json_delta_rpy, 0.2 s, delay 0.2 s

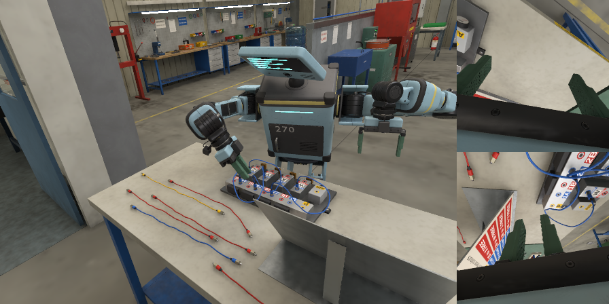R 629 -78 213, -5 53 -84, -100 -9 1, 23. L 372 335 208, 20 0 -98, 0 100 0, 110. Base. Camera 1344 197 686, -81 -38 -45, -37 92 -10

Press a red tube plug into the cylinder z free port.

{"base": {"forward": 5.0, "left": -22.2, "turn_left": 3.5}}
